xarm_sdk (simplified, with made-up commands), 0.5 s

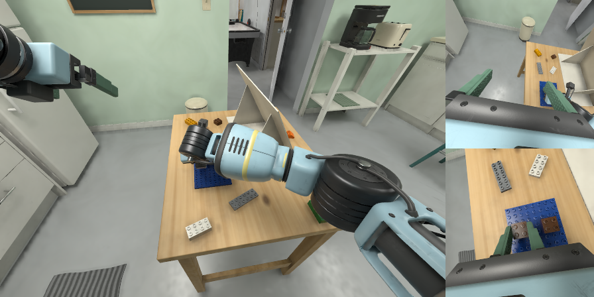R 641 123 45, 55 12 -83, 23 -97 1, 30. L 531 325 335, 73 11 -67, 15 -99 1, 110. Base. Camera 228 8 476, 74 7 -67, 9 -100 0
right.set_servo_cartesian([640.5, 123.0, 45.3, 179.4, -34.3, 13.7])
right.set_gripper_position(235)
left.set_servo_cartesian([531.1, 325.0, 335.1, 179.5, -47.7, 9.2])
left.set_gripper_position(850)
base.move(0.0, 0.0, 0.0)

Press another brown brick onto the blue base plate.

right.set_servo_cartesian([639.7, 123.4, 36.0, 179.4, -34.3, 14.2])
right.set_gripper_position(166)
left.set_servo_cartesian([531.4, 325.3, 335.1, 179.5, -47.6, 9.2])
base.move(0.0, 0.1, 0.0)
